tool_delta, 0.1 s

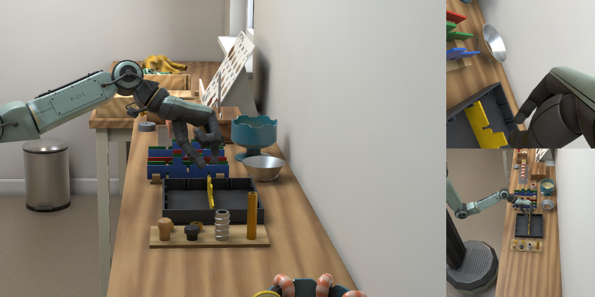R -29 489 1646, 35 85 -40, 90 -18 39, 3, tips 19 40 148, 21 73 150, 8 52 89, -14 48 79. Camera 591, 0 27 96, 100 -2 0

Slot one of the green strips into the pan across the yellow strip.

R517507487491503484499t500500500i500501499m500500500r500500499
